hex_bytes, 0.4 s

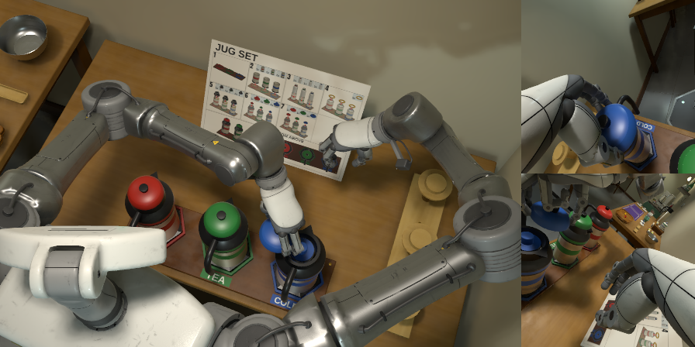R 183 1221 590, -1 100 0, -98 0 18, 35, tips 14 25 134, 26 76 135, 7 76 135, -11 44 71. L 33 1236 429, -1 100 -2, -50 1 87, 72, tips 12 -8 134, 26 -96 136, 7 -97 135, -11 -46 60. Base. Camera 1528, 0 91 42, 100 0 0

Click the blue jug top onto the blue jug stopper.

800800800800800800AAB80080080080080080080080080080080080068764B8AC7FC80073E719800800800800800800800800800800800800800800800
